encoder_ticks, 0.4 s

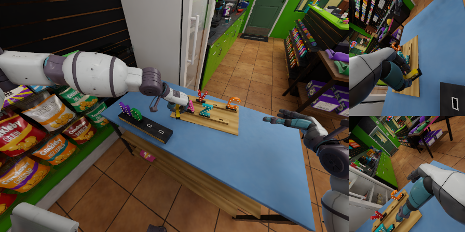R joints 18 37 14 133 33 -59 98, 647 -346 226, 65 67 -37, 64 -74 -20, 119, tips 21 -14 152, 30 130 154, 6 130 155. L joints 119 55 -108 123 61 -40 6, 648 107 156, 29 11 -95, -36 93 -1, 13, tips 21 -39 153, 34 -72 155, 9 -74 154. Torso joints 452. Base. Head 14 49. Camera 206 18 625, 63 15 -76, 24 -97 0
2248,2466,2211,3560,2425,1379,3167,119,21,-14,152,30,130,154,6,130,155,3404,2675,824,3449,2739,1594,2120,13,21,-39,153,34,-72,155,9,-74,154,452,0,0,2048,2204,2608

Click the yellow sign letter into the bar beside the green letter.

2247,2465,2211,3559,2424,1379,3167,119,21,-14,152,30,130,154,6,130,155,3350,2742,862,3518,2561,1465,2375,0,24,-53,149,33,-65,152,9,-68,151,452,0,0,2048,2204,2608
